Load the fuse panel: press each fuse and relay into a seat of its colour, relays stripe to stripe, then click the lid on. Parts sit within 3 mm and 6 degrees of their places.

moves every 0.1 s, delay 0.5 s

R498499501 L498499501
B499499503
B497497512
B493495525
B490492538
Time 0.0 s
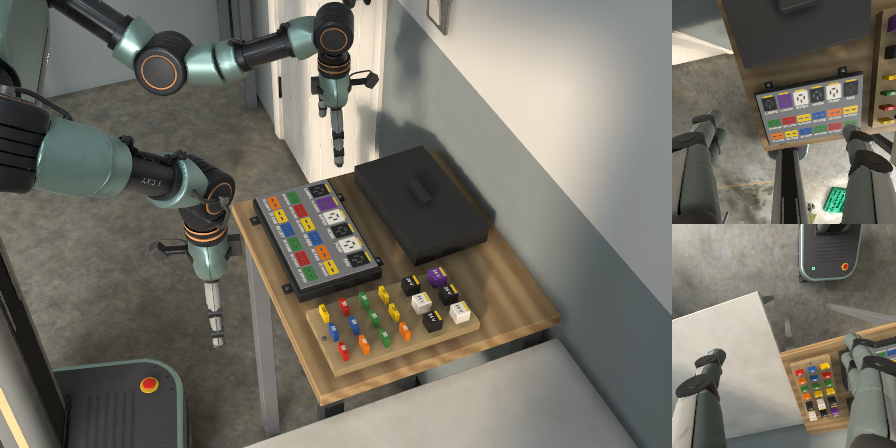C545 R458752458500600500485500599126t500425646i512574647m488574647e415640417 L501763571500600500515500401126t500575645i512426647m488426647e424725575

R497498500 B487489548
B484486558
B483485564
B482484570
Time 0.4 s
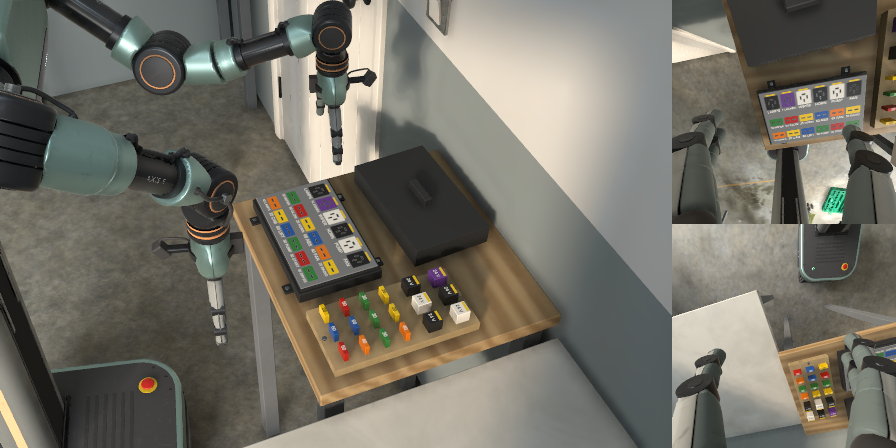C545 R459752460500600500482500598126t500425646i512574647m488574647e418640418 L499763575500600500518500402126t500575645i512426647m488426647e422726576

B481483575
B480482578
B480481579
B480483574
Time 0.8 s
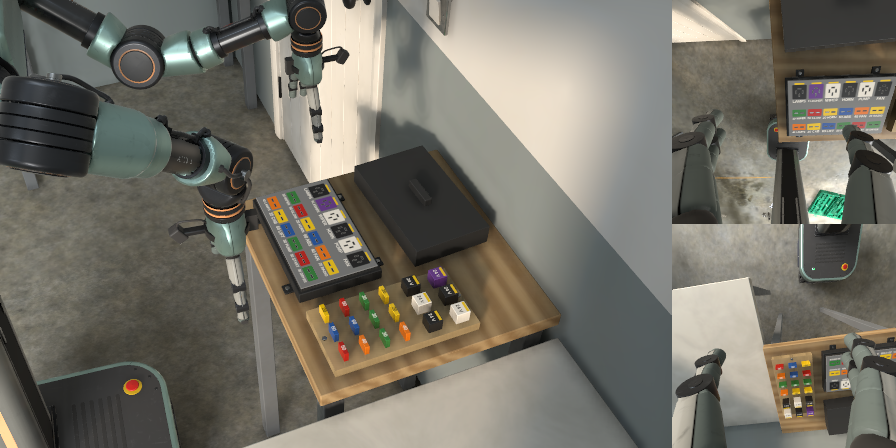C545 R465752475500600500463500593126t500425646i512574647m488574647e430640424 L481763595500600500537500407126t500575645i512426647m488426647e408726581

B481484570
B483485565
B485487557
B488490547
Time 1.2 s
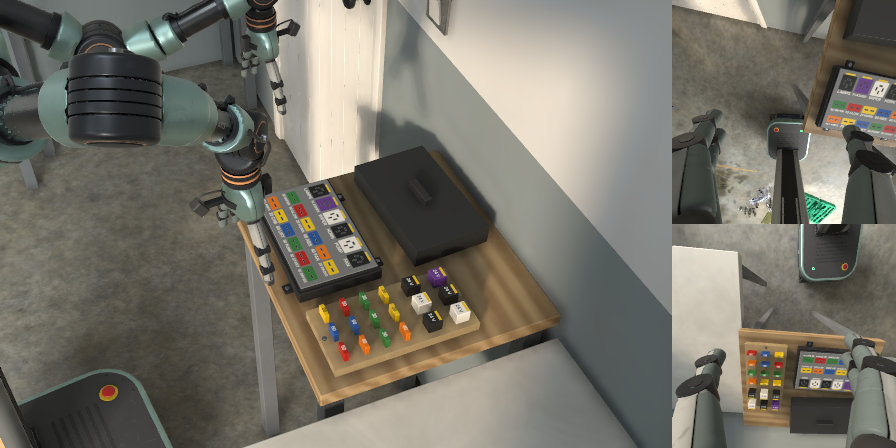C545 R468752491500600500445500584126t500425646i512574647m488574647e446640436 L460763612500600500555500416126t500575645i512426647m488426647e388726584

B491492535
B494495523
L499499500 B497498511
hold
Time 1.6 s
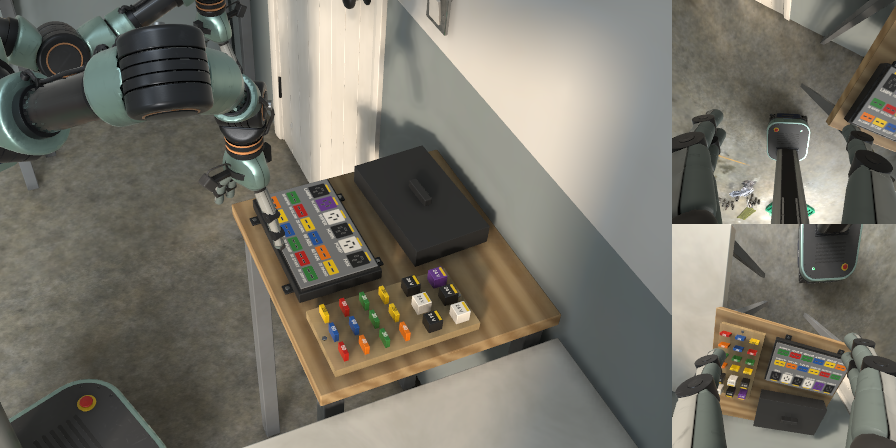C545 R467752508500600500429500570126t500425646i512574647m488574647e456640449 L433763625500600500571500430126t500575645i512426647m488426647e371725582

hold
R506497496500505499500t500502500i500498500m500498500
R515495491499510499500t500511500i500489500m500489500
R521494486499515499500t500512500i500488500m500488500
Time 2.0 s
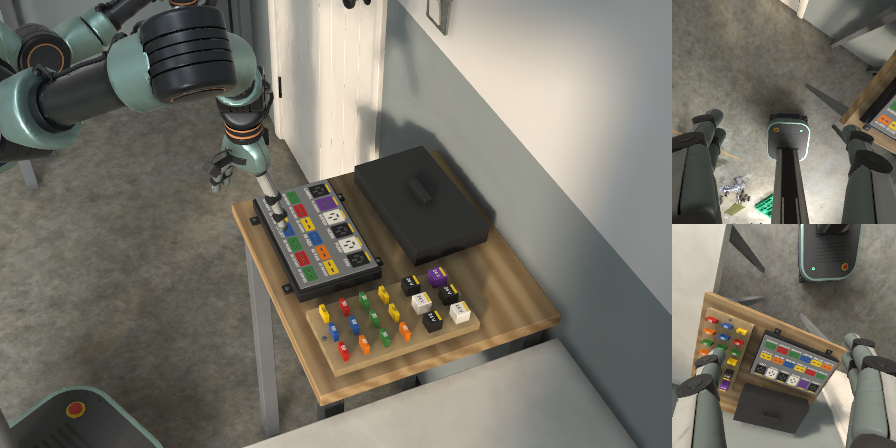C545 R466752513500600500425500566126t500425646i512574647m488574647e460640454 L426763627500600500575500434126t500575645i512426647m488426647e365725581

R525494483499518499500t500511499i500489499m500489499
R525495483499518498500t500508499i500490499m500490499
R524496483499518498500t500506500i500489500m500489500
R523497484499519499500t500506500i500488500m500488500
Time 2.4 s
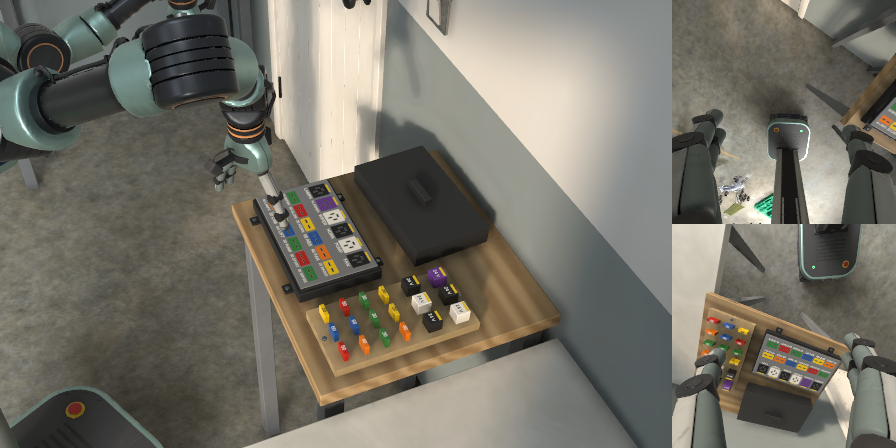C545 R470751511500600499430501571125t500428646i512570647m488570647e460643449 L426763628500600500575500434126t500575645i512426647m488426647e365725581

R523499483500519499500t500506500i500487500m500487500
R523501483500519499500t500507500i500488500m500488500
R521504483500519500500t500508500i500488500m500488500e497541488
R520505484500519500500t500508500i500488500m500488500
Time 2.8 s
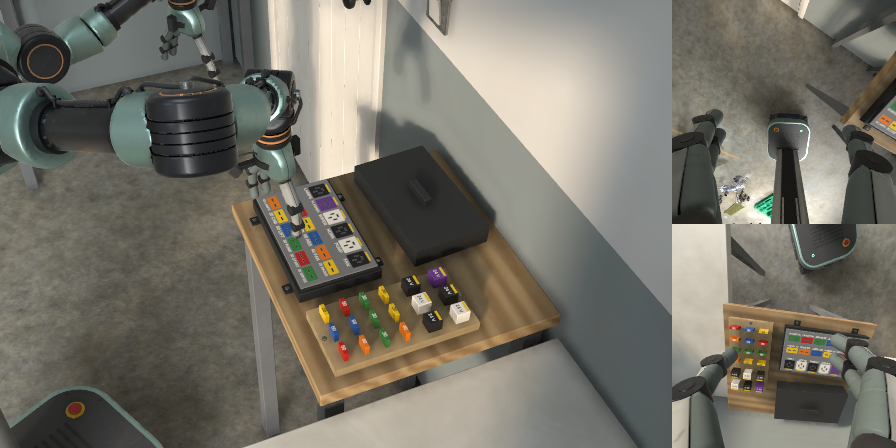C545 R481750504502600498451502587097t500441645i512556646m488556646e461658435 L426763627500600500575500434126t500575645i512426647m488426647e365725581

R519507486500519500500t500509500i500488500m500488500
R519508486500519500500t500509500i500488500m500488500
R518509486501518500500t500509500i500488500m500488500e498524498
R518511486501518500500t500511500i500488500m500488500
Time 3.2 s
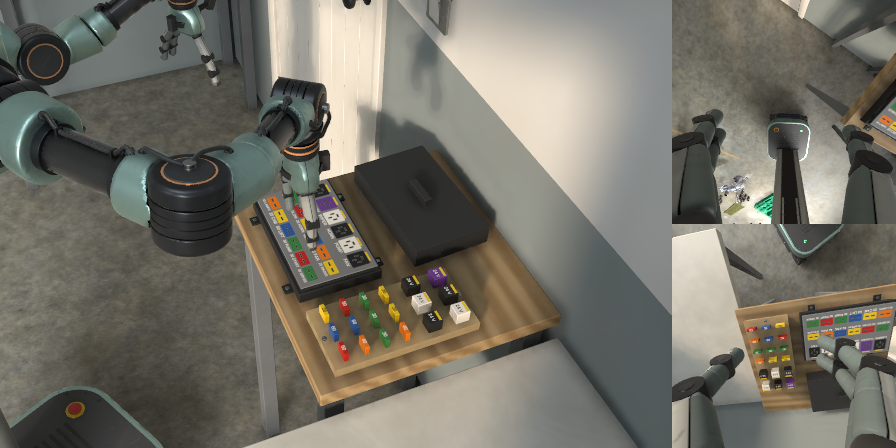C545 R492751498501600498478502598075t500449646i512541647m488541647e459677427 L426763627500600500575500434126t500575645i512426647m488426647e365725581

R519514487501519500500t500512500i500488500m500488500
R519516488501519500500t500512500i500495500m500495500
R518517491501519500500t500512500i500495500m500495500
R518517492501518499500t500512500
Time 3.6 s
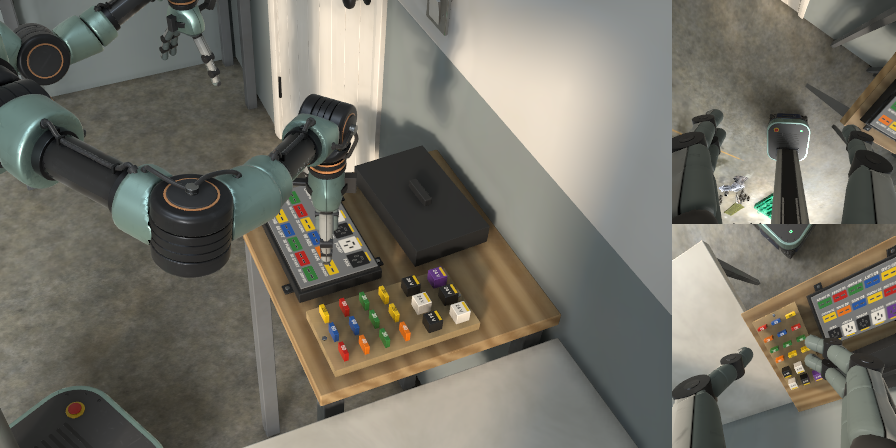C545 R502756492499600499510501600048t500460646i512526647m488526647e458684427 L426763628500600500575500434126t500575645i512426647m488426647e365725581

R518519493501518499500t500504499i500495499m500495499
R519520493501519499500t500518493i500485494m500485494
R520521493500519498500t500504499i500497499m500497499
R520521494500519498500t500517494i500489496m500489496
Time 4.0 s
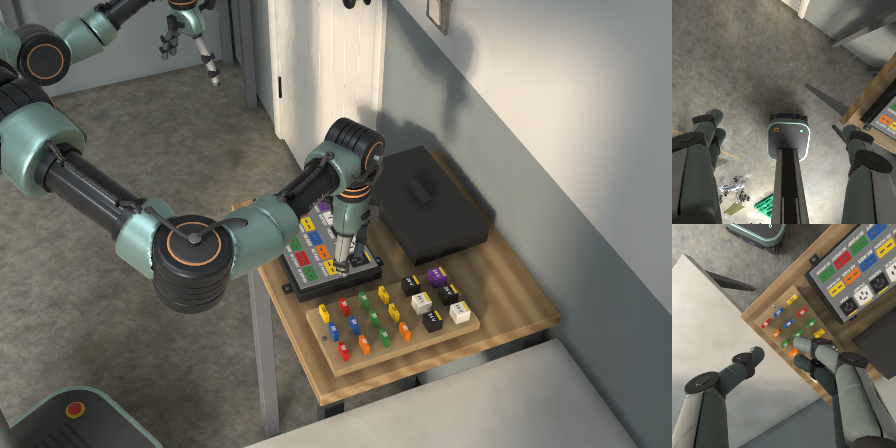C545 R512763487498600502537499593026t500475646i512518647m488518647e457702429 L426763627500600500575500434126t500575645i512426647m488426647e365725581

R520521495500519497500t500496503i500508503m500508503
R520521496500519497500
R519521497500518497500
R516519500500517497500t500496502
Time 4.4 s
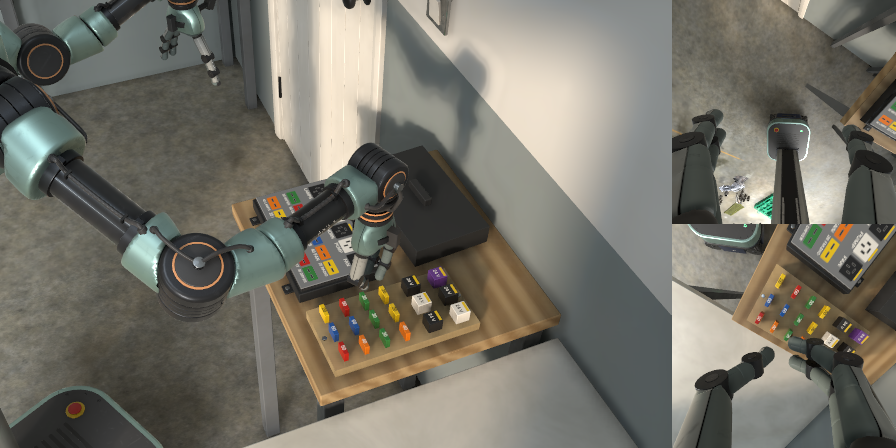C545 R520771485500600503559498581004t500487642i512508644m488508644e456714435 L426763628500600500575500434126t500575645i512426647m488426647e365725581

R513516503499516498500
R509513506499514499500
R505510508500511499500
R502507508501509499500
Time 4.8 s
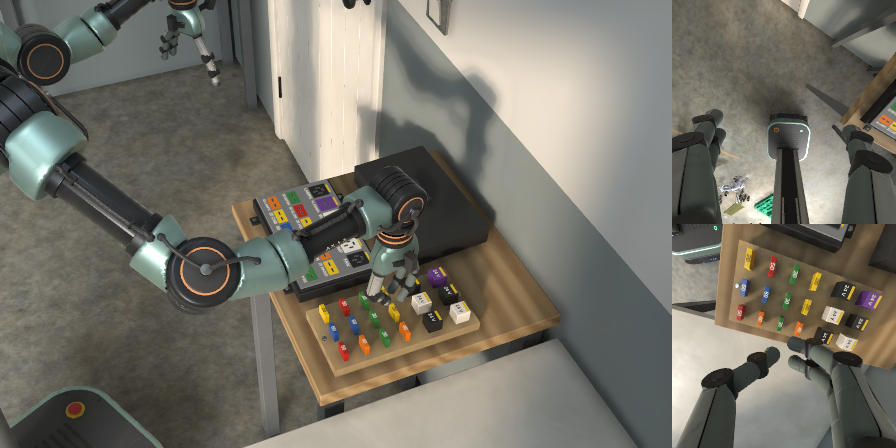C545 R529781483503600503579496561013t500485645i512514646m488514646e456722444 L426763627500600500575500434126t500575645i512426647m488426647e365726581

R500505507501507500500
R499502504500504500500
hold
hold
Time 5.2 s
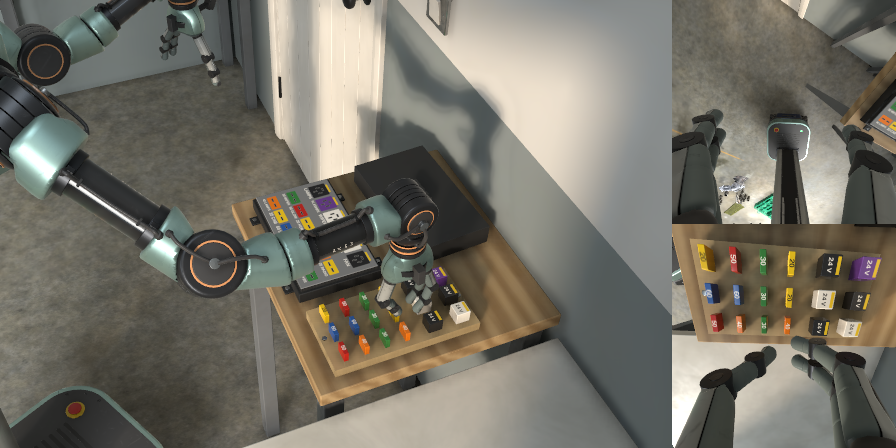C545 R534788486505600501590495544016t500483646i512516646m488516646e457726454 L426763628500600500575500434126t500575645i512426647m488426647e365726581

hold
hold
hold
R497497500
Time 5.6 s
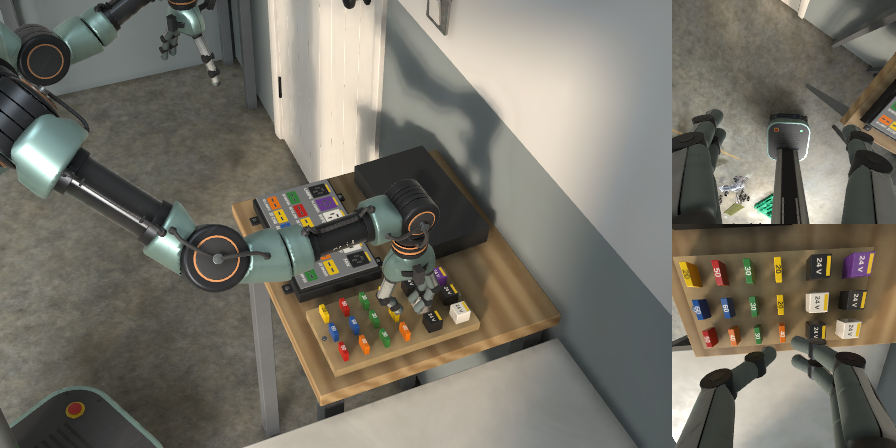C545 R534790488505600501593495538016t500483646i512516646m488516646e457727457 L426763627500600500575500434126t500575645i512426647m488426647e365726581

R496496500
R497497499
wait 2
R499506501
R499514501
R499518500
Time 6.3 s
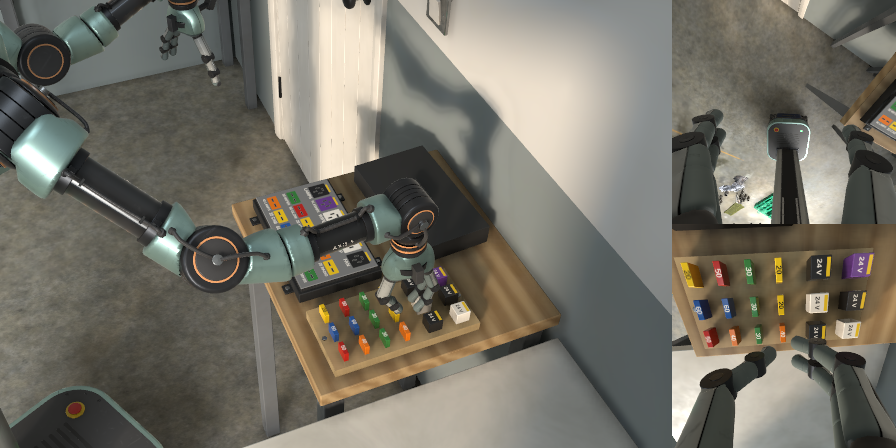C545 R534789488505600501592495538016t500483646i512516646m488516646e457727456 L426763627500600500575500434126t500575645i512426647m488426647e365726581

R499517500501500500500
R499517501
R499516500
R498517500
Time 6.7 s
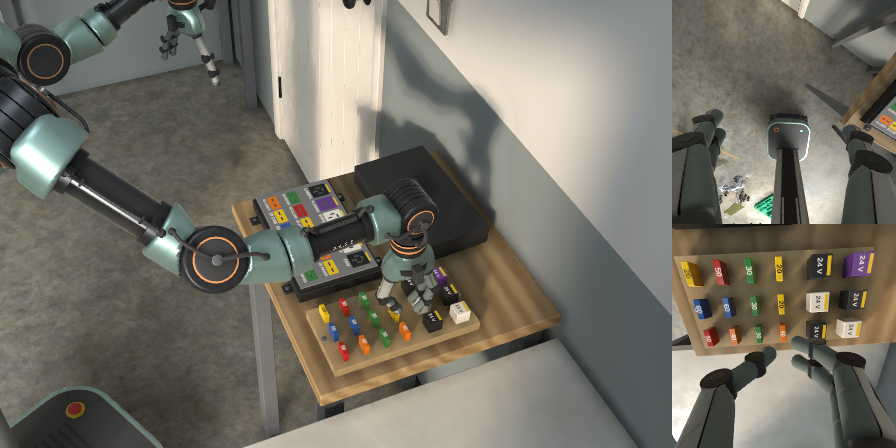C545 R534791488505600501593495538016t500483646i512516646m488516646e457728457 L426763627500600500575500434126t500575645i512426647m488426647e365726581

R499515500
R499511500
R498507500
R498502500
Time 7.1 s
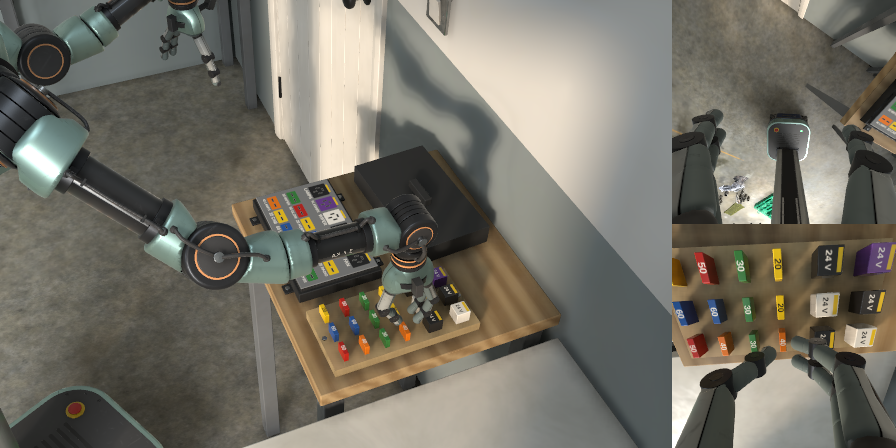C545 R534799488504600502593495538016t500483646i512516646m488516646e457729461 L426763627500600500575500434126t500575645i512426647m488426647e365726581

hold
hold
R498499499t500505500i500496500m500496500
Ri500495500m500495500
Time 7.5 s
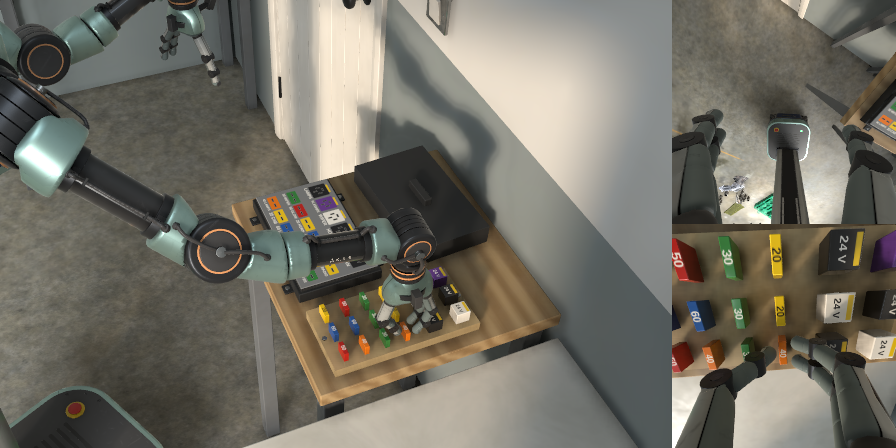C545 R535806488504600502592495538016t500483646i512516646m488516646e457730465 L426763628500600500575500434126t500575645i512426647m488426647e365726581

R498499500t500505500
Rt500505500i500495500m500495500
R498498500t500501500i500495500m500495500
R498497500t500508496i500494497m500494497
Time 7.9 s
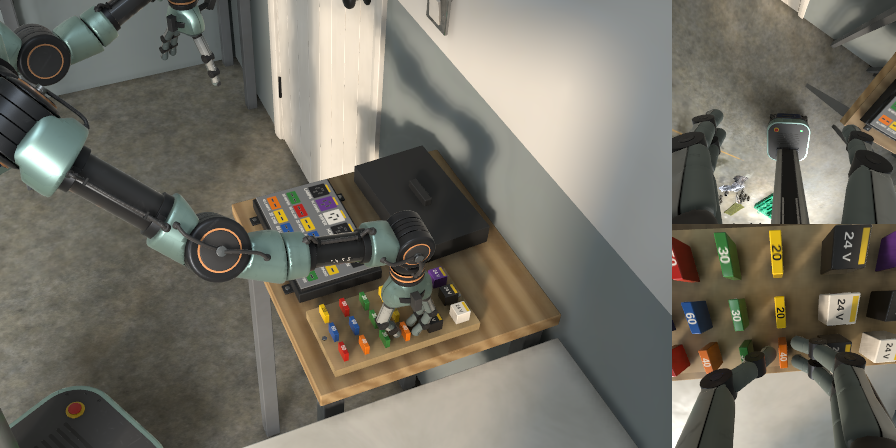C545 R534807488505600502592495538015t500484646i512515647m488515647e457730465 L426763627500600500575500434126t500575645i512426647m488426647e365726581

R498495500t500525485i500481490m500481490
R498491499t500539471i500471482m500471482
R498480500t500541468i500468480m500468480
R495471503i500468480
R484474517t500539470m500468480
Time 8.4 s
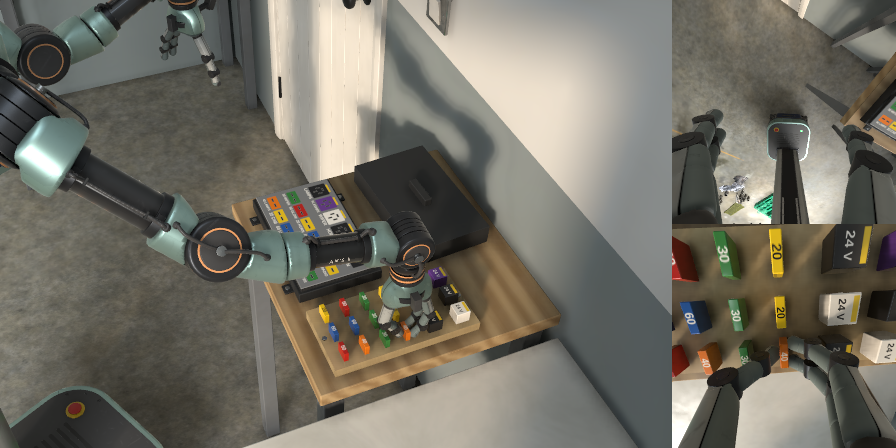C545 R534807488505600502592495538006t500487646i512510647m488510647e457730465 L426763627500600500575500434126t500575645i512426647m488426647e365726581

R472482531t500538470
R464490541500500499500
R463496544
R463499544501500500500
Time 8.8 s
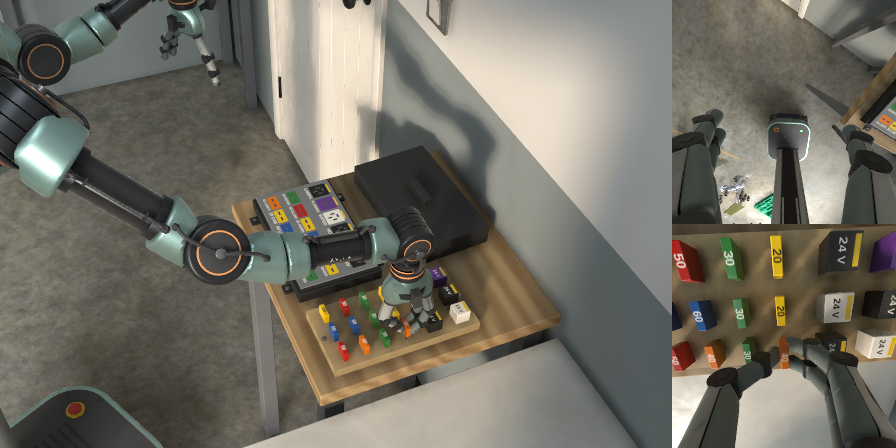C545 R534801488505600502592495538002t500491644i512509646m488509646e456729461 L426763627500600500575500434126t500575645i512426647m488426647e365726581

R464499544501500500500
R464499543
R463499543501500499500
R463498544
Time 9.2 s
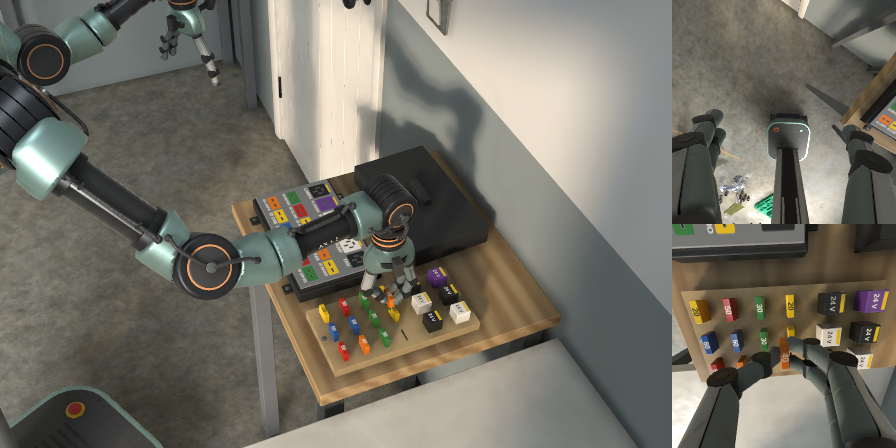C545 R523795502506600502592494538002t500491644i512509646m488509646e450736459 L426763627500600500575500434126t500575645i512426647m488426647e365725581

R464498543
R463498544
R463499544500500499500
R464499543
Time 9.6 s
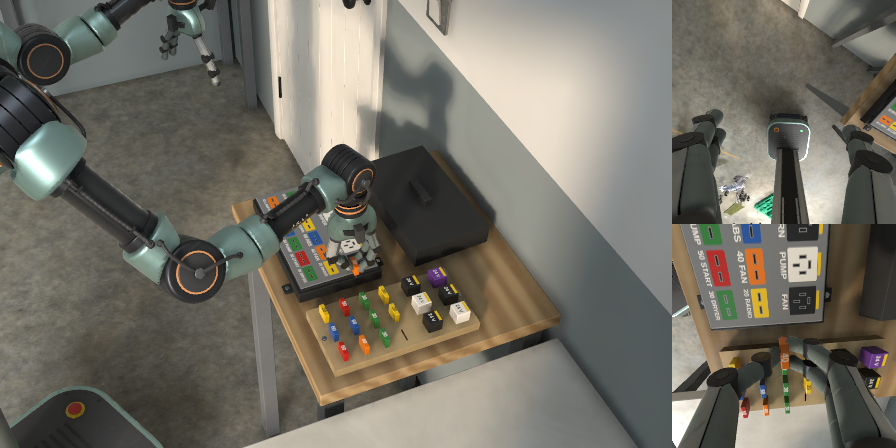C545 R508795521506600503592493538002t500491644i512509646m488509646e442744468 L426763627500600500575500434126t500575645i512426647m488426647e365725581

R464499543
R465499541
R466499540501499499500
R471500534
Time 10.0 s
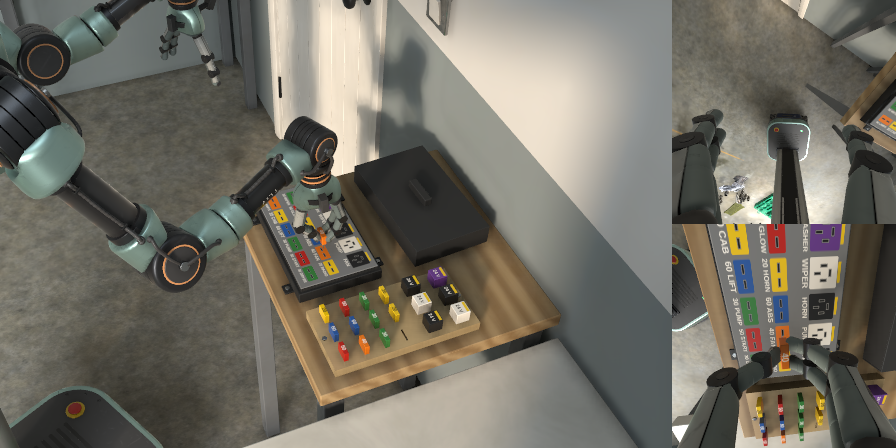C545 R492795540507600503592492538002t500491644i512509646m488509646e431751483 L426763628500600500575500434126t500575645i512426647m488426647e365725581

R478502526
R485505517
R491508508
R496505502
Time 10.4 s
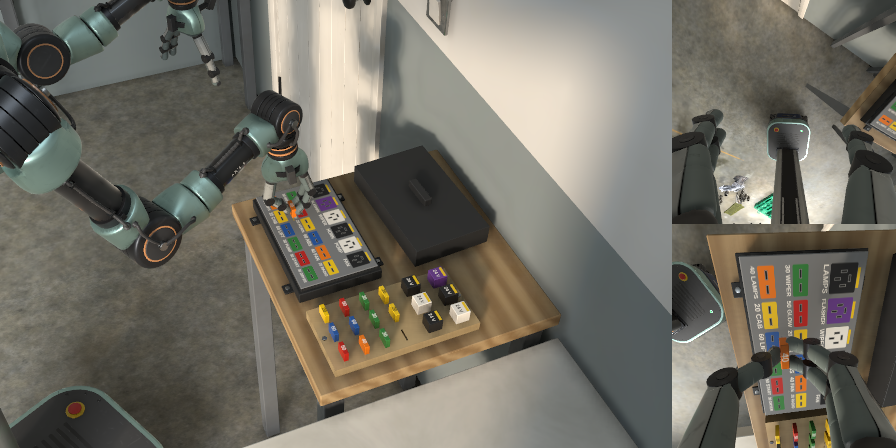C545 R475795561508600504592491538002t500491644i512509646m488509646e418753500 L426763628500600500575500434126t500575645i512426647m488426647e365725580

R498502500t500538471i500467479m500467479
hold
hold
R499498499500500499500
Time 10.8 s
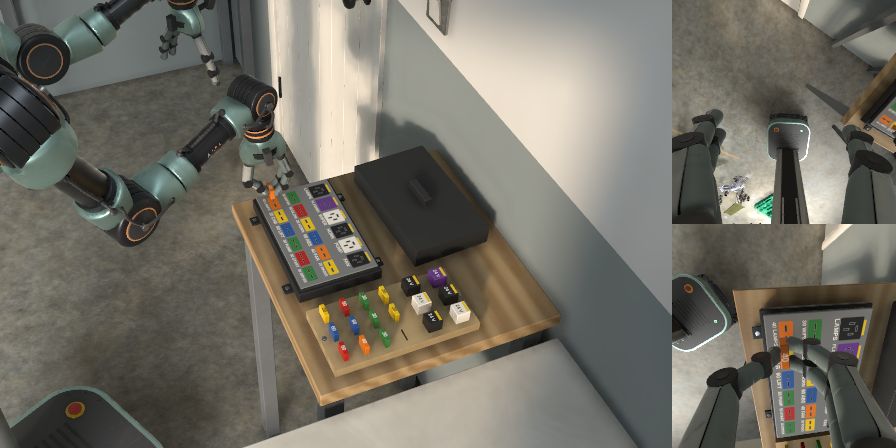C545 R469797569509600504592490538002t500491644i512509646m488509646e412752506 L426763628500600500575500434126t500575645i512426647m488426647e365725580

hold
R500500500500500500500
R502501501500500501500
R504502501
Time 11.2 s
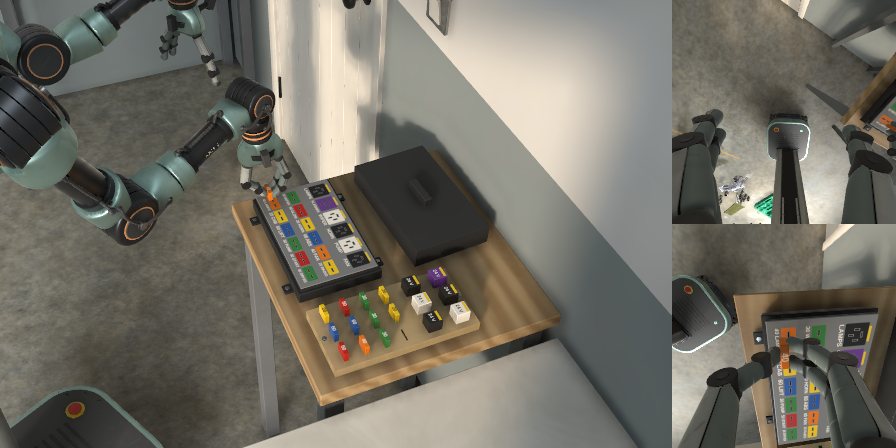C545 R468798569509600504592490538002t500491644i512509646m488509646e412752506 L426763628500600500575500434126t500575645i512426647m488426647e365725580

R504502501499500501500
R503502502
R502502502500500501500
R501504500
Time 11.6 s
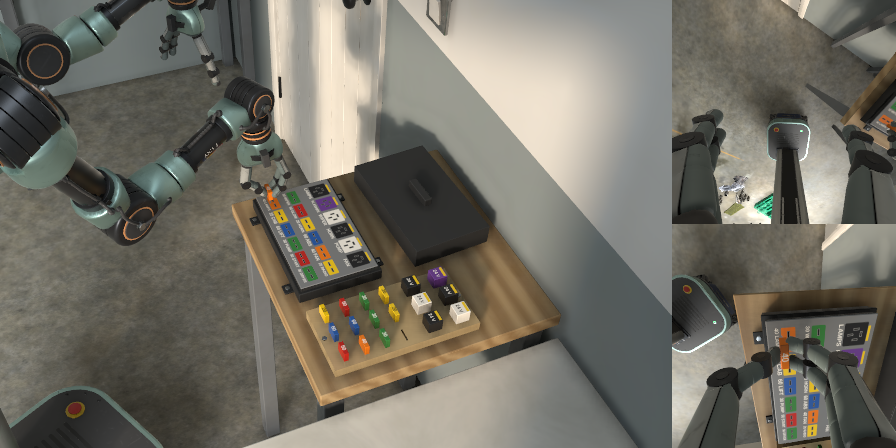C545 R469798569509600504592490538002t500491644i512509646m488509646e413752507 L426763628500600500575500434126t500575645i512426647m488426647e365725581

R500505499
R499505499
R498504499
R498505499t500537472
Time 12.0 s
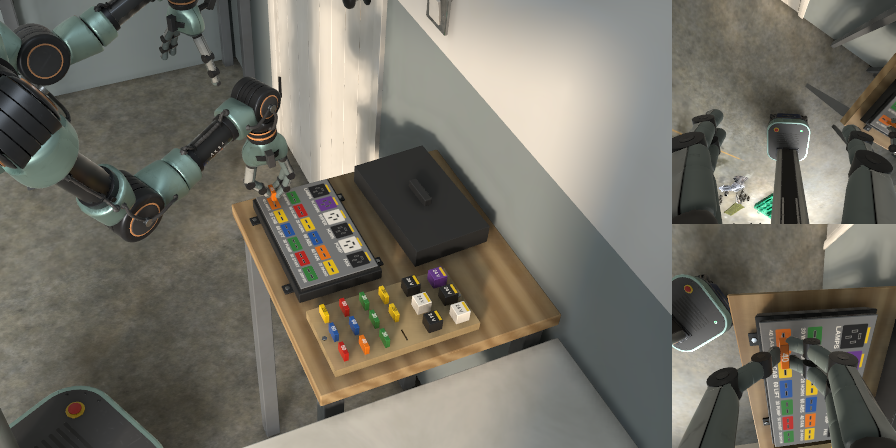C545 R471800570507600503592492538002t500491644i512509646m488509646e415751508 L426763628500600500575500434126t500575645i512426647m488426647e365725581

R498506499
R498507499
R498507499
R498509499
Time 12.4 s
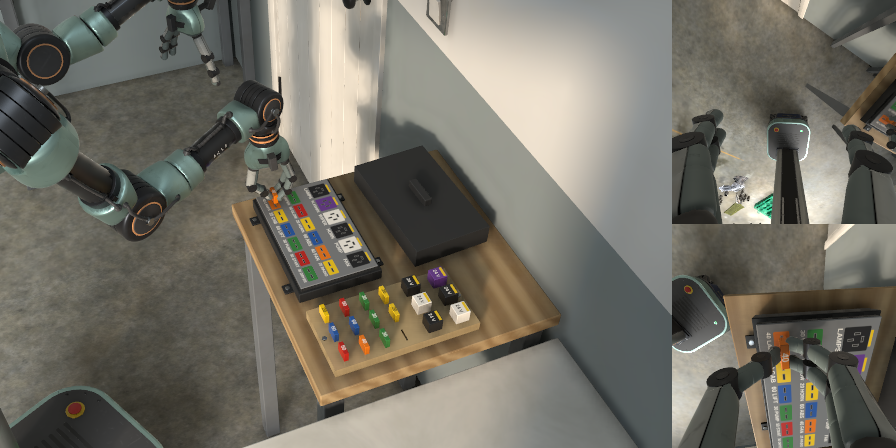C545 R471801570507600503592492538002t500491644i512509646m488509646e415751507 L426763627500600500575500434126t500575645i512426647m488426647e365725580

R498510499
R498511498
R498511498
R498510499t500538470i500468480m500468480
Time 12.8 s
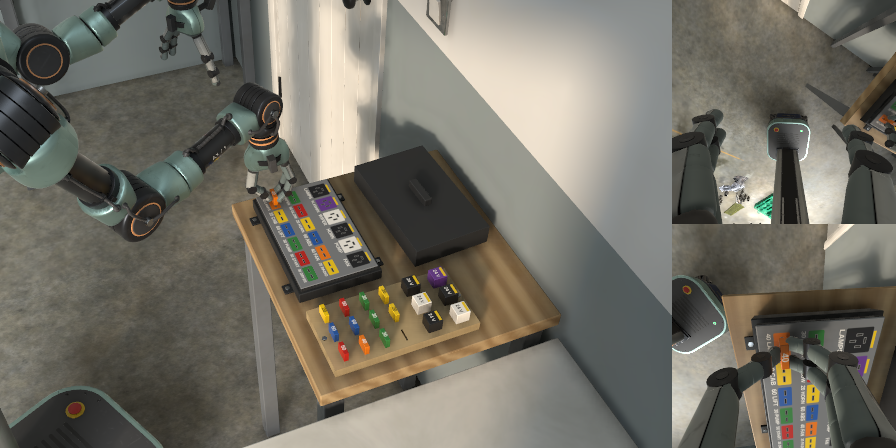C545 R471803570508600504592492538002t500491644i512509646m488509646e415751507 L426763627500600500575500434126t500575645i512426647m488426647e365725581

hold
hold
hold
R499506499t500525485i500479490m500479490
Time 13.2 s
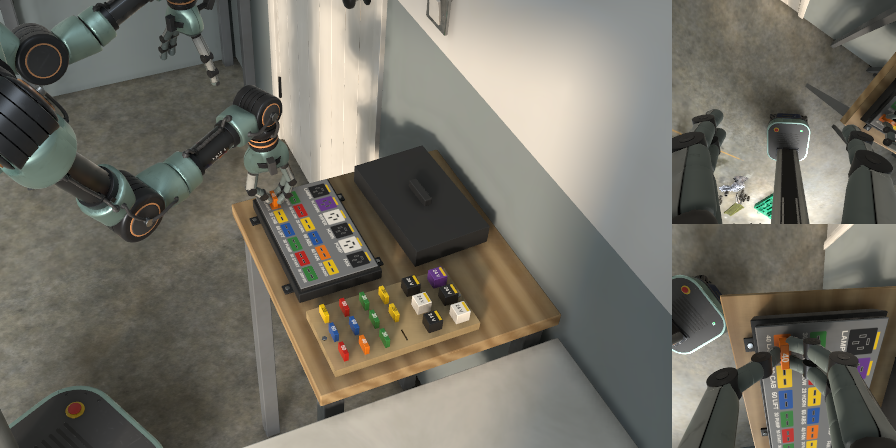C545 R471804570508600504592491538002t500491644i512509646m488509645e415751507 L426763627500600500575500434126t500575645i512426647m488426647e365725581

R499503499t500505498i500496499m500496499
R499501500t500499500i500501500m500501500
R499499500t500498500i500502500m500502500
R498496499t500498500i500503500m500503500
R499491499
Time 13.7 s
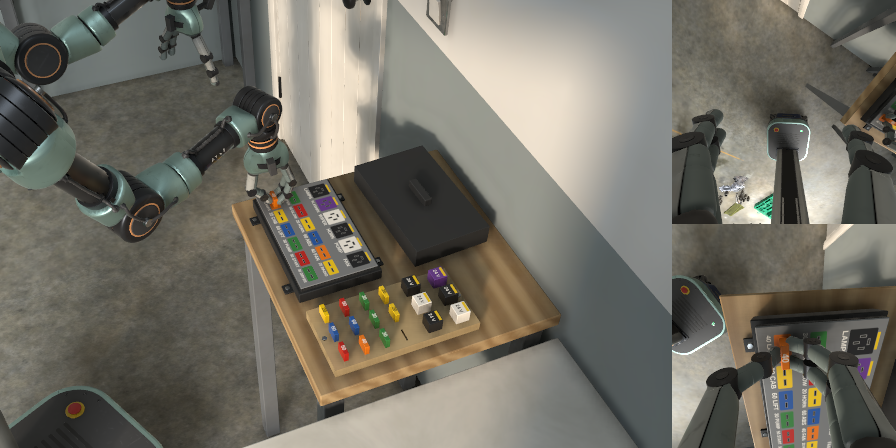C545 R471804570508600504592491538002t500491644i512510646m488510646e415751507 L426763627500600500575500434126t500575645i512426647m488426647e365725581

R501484497t500500499
R504479492
R515484479
R527494466t500499501i500502500m500502500
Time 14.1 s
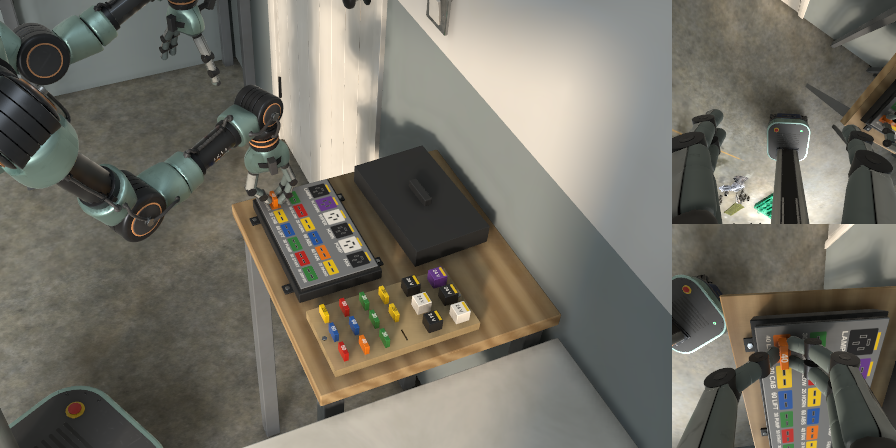C545 R471804570507600503592492538008t500487644i512512646m488512646e415751507 L426763628500600500575500434126t500575645i512426647m488426647e365725581

R532499460t500497501
R533499459499500501500t500497502
R532499459t500497501
R532499459i500501501m500501501
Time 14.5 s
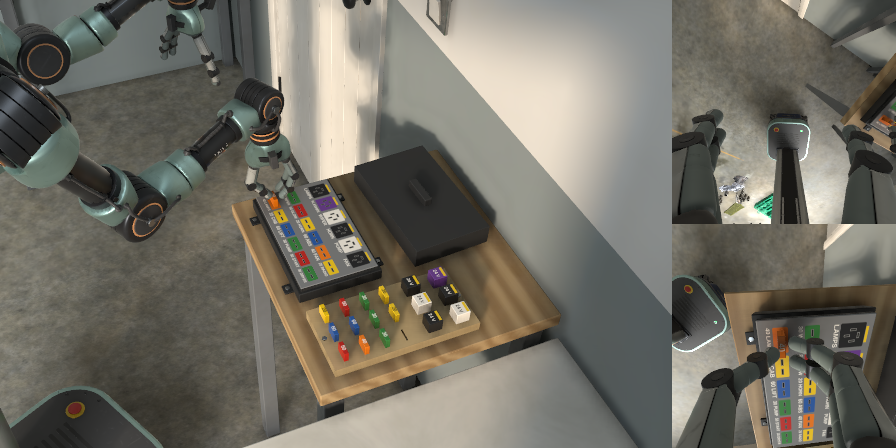C545 R472797568507600504592492538009t500487643i512513646m488513646e418751504 L426763628500600500575500434126t500575645i512426647m488426647e365725580

R532499458
R532499459
R532499460
R533499458
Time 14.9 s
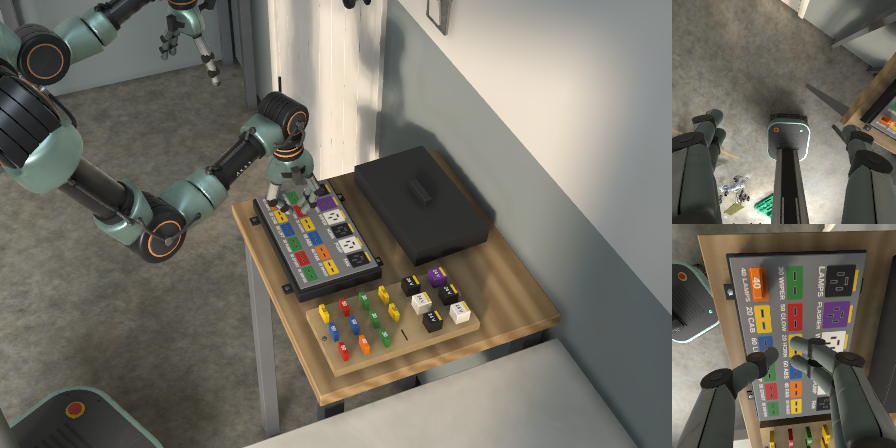C545 R488797549506600502592493538014t500484645i512515646m488515646e430751491 L426763627500600500575500434126t500575645i512426647m488426647e365725581

R531499460500500501500
R531498460
R532498459
R531499460
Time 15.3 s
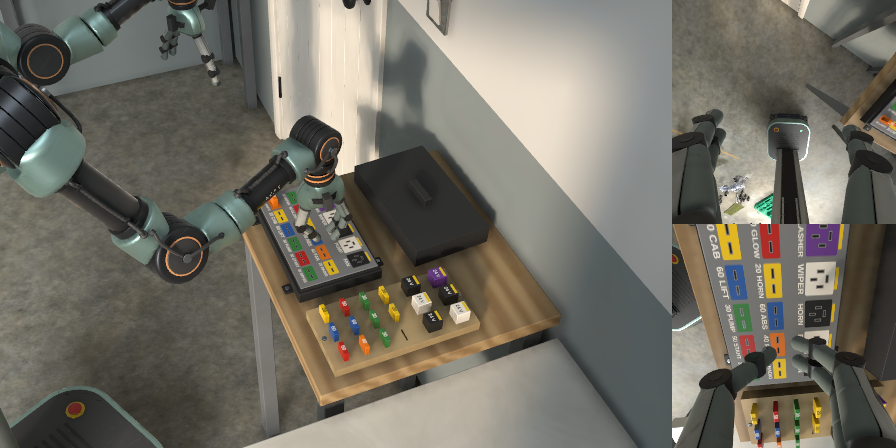C545 R503797531506600502592493538016t500483645i512516647m488516647e440746476 L426763627500600500575500434126t500575645i512426647m488426647e365725581

R530500462
R527503465499501500500
R517512477
R507520489
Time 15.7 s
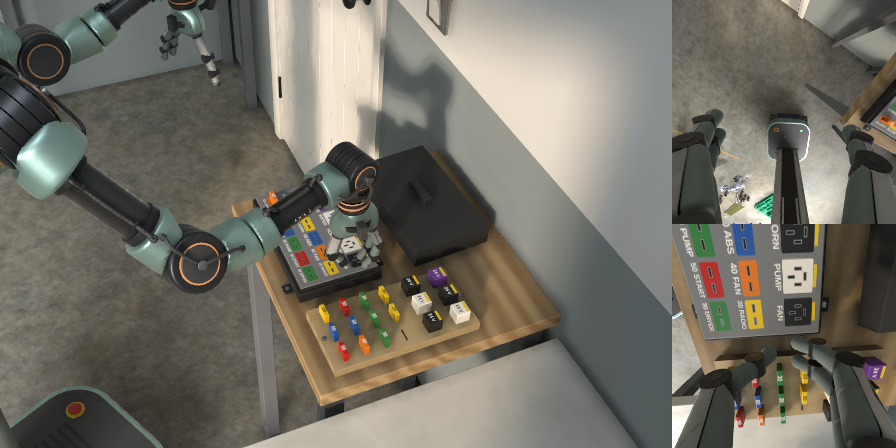C545 R518797513505600502592495538016t500483645i512516647m488516647e449739467 L426763627500600500575500434126t500575645i512426647m488426647e365725581

R501520496
R499514499
R498506500
hold
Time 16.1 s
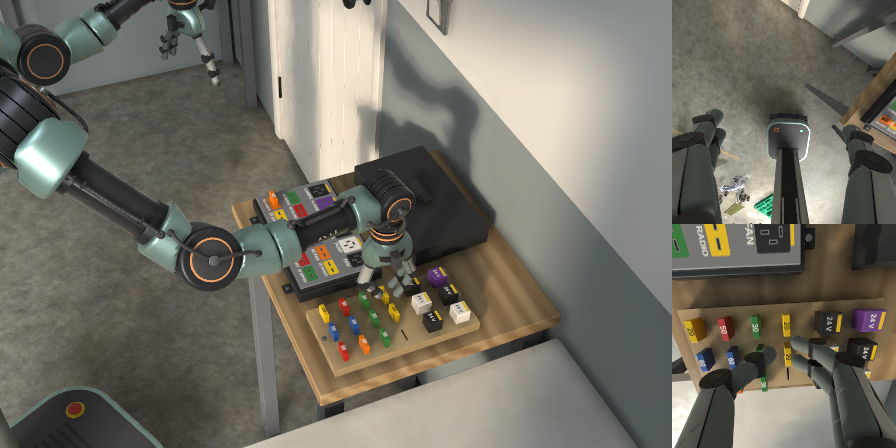C545 R529799500504600502593495537016t500483645i512516647m488516647e454733465 L426763627500600500575500434126t500575645i512426647m488426647e365726581

hold
hold
R498499500t500503501i500495500m500495500
R498500500t500504501i500494500m500494500
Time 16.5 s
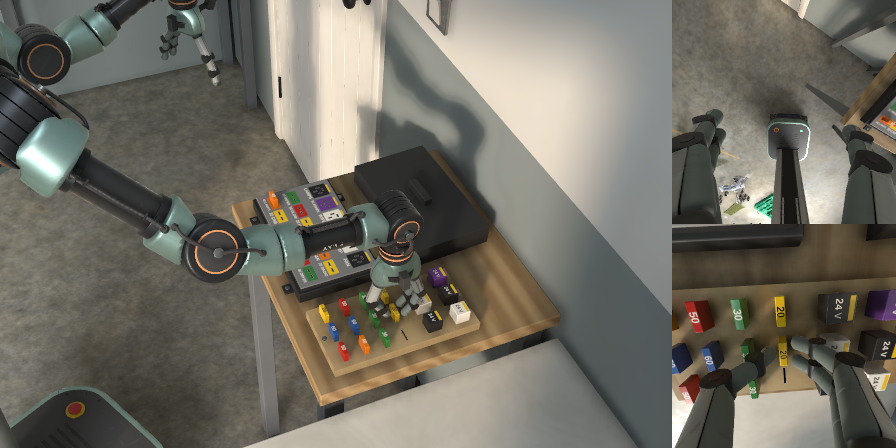C545 R530807499504600502593495538016t500483645i512516647m488516647e454733468 L426763628500600500575500434126t500575645i512426647m488426647e365726581

Rt500504500
Rt500506500i500494500m500494500
Rt500504500i500494500m500494500
R498497499t500508497i500493497m500493497
R498495499t500525485i500480489m500480489
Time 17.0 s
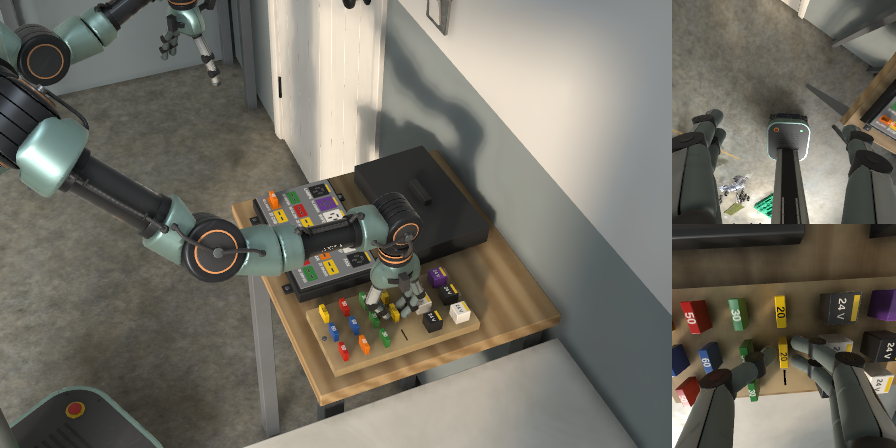C545 R530807499505600502593495538013t500484646i512514647m488514647e454733468 L426763627500600500575500434126t500575645i512426647m488426647e365726581

R499491500t500538471i500470480m500470480
R499481500t500541467i500466478m500466478
R496472502i500466478m500466478
R486469513501500499500t500539469
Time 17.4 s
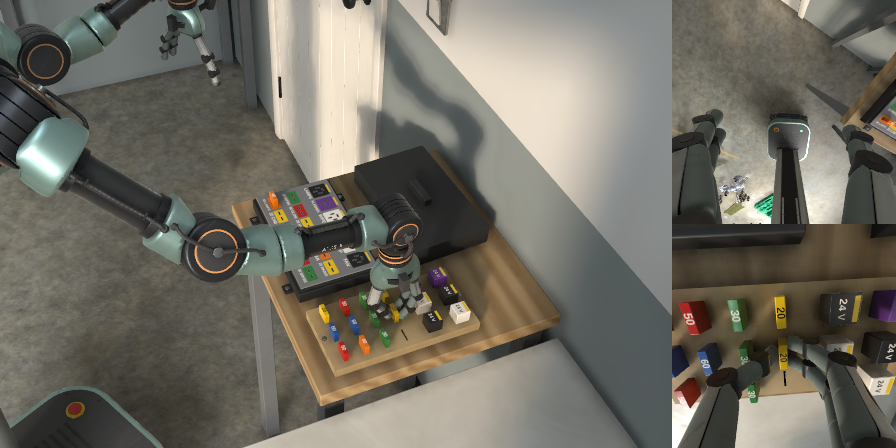C545 R530807499505600502593495538006t500487647i512510648m488510648e454733468 L426763627500600500575500434126t500575645i512426647m488426647e365726581

R474472525
R466482534
R463493538500500500500
R462499539
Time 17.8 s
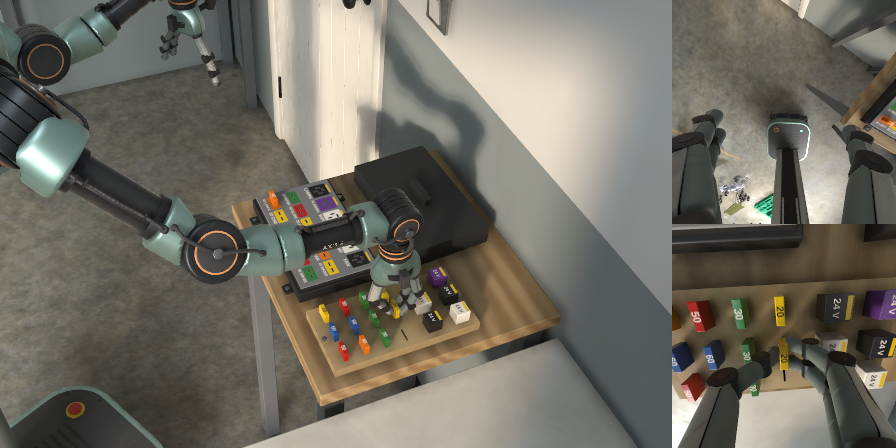C545 R530800499505600502593495538002t500490644i512509646m488509646e454733465 L426763627500600500575500434126t500575645i512426647m488426647e365726581

R461499540501500499500
R462499539
R462499538
R462499538
